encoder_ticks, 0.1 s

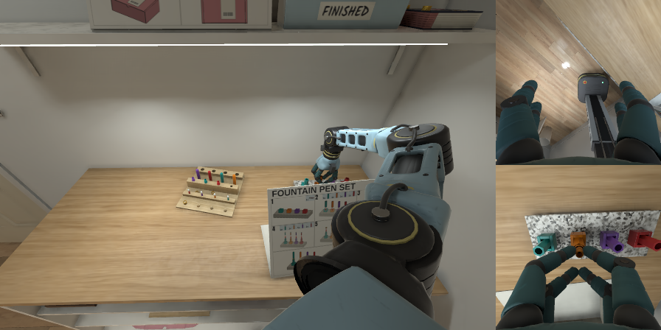R joints 69 94 -102 63 -73 61 -79, 281 -693 93, -1 -1 -100, -71 -70 2, 8, tips 19 -11 130, 19 14 130, -19 8 130, -19 -7 131. L joints 116 42 -101 86 -71 98 -47, 509 213 386, 0 0 -100, 0 -100 0, 112, tips 19 66 131, 19 -66 131, -19 -66 131, -19 66 131. Torso joints 773. Base. Head -46 41. Camera 112 -62 681, 52 -54 -66, -72 -70 0
2832,3115,884,2766,1215,2748,1146,8,19,-11,130,19,14,130,-19,8,130,-19,-7,131,3369,2530,902,3027,1236,3168,1517,112,19,66,131,19,-66,131,-19,-66,131,-19,66,131,773,0,0,2048,1527,2518

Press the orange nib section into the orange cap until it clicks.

2832,3113,884,2763,1217,2753,1143,23,19,-20,131,19,22,130,-19,17,130,-19,-17,131,3369,2532,902,3029,1236,3168,1517,112,19,66,131,19,-66,131,-19,-66,131,-19,66,131,773,0,0,2048,1528,2518
